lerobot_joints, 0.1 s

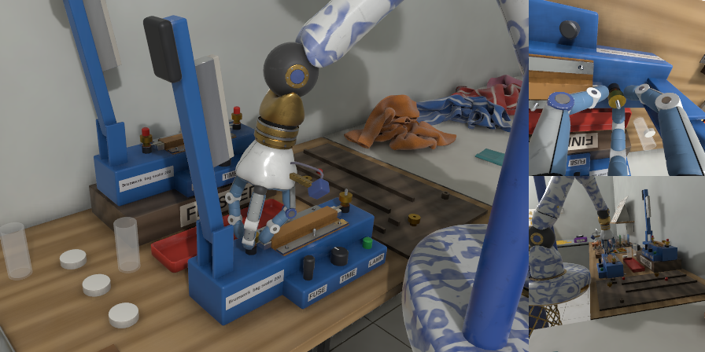R joints -34 25 49 119 -23 36 -10, 146 423 102, -6 19 -98, -26 94 20, 23, tips 0 -21 146, 17 9 146, -15 11 147. Torso joints 469. Base. Camera -540 471 528, 90 -8 -43, -8 -100 3
{"j1.pos": -34.2, "j2.pos": 25.2, "j3.pos": 48.6, "j4.pos": 118.6, "j5.pos": -22.7, "j6.pos": 35.6, "j7.pos": -9.9, "grip.pos": 16, "thumb_x.pos": 0.0, "thumb_y.pos": -20.7, "thumb_z.pos": 146.2, "index_x.pos": 16.5, "index_y.pos": 9.2, "index_z.pos": 146.5, "middle_x.pos": -15.0, "middle_y.pos": 11.4, "middle_z.pos": 146.8, "t1.pos": 469.5, "forward.pos": 0.0, "left.pos": 0.0, "turn_left.pos": 0.0}

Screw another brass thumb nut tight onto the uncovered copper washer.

{"j1.pos": -34.1, "j2.pos": 25.2, "j3.pos": 48.6, "j4.pos": 118.6, "j5.pos": -22.7, "j6.pos": 35.6, "j7.pos": -9.9, "grip.pos": 19, "thumb_x.pos": 0.0, "thumb_y.pos": -20.9, "thumb_z.pos": 146.1, "index_x.pos": 17.8, "index_y.pos": 10.5, "index_z.pos": 146.8, "middle_x.pos": -18.8, "middle_y.pos": 11.3, "middle_z.pos": 146.8, "t1.pos": 469.5, "forward.pos": 0.2, "left.pos": 0.0, "turn_left.pos": 0.0}
